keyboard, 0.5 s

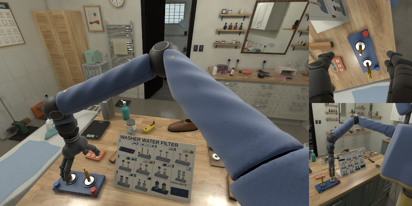R -363 634 451, -1 100 0, -54 0 -84, 150, tips 0 -87 177, 15 85 179, -15 85 179. Base. Camera 810, 0 51 86, 100 0 0

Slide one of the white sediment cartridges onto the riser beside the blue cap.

> d50 r104 w11 q3 x36 thumb 0 11 0 index 0 -18 0 middle 0 -17 0
